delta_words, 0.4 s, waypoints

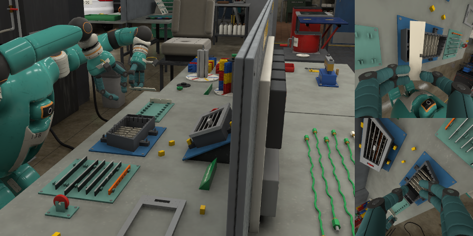R -190 348 1280, 41 88 23, -76 47 -44, 21, tips 0 -20 146, 12 18 147, -12 18 147. L -169 407 1548, -13 83 -55, -18 -56 -81, 17, tips 0 19 130, 12 -15 130, -12 -14 131. Base. Camera 554, 0 32 95, 100 0 0

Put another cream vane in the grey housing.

R left 6 down 1 away 88 tipaway 5 ccw 11 tipright 6t500501500i500500500m500499500 L left 16 near 20 tipnear 7 cw 19 tipleft 3 close 15t500497498i500503499m500503499 B500500500
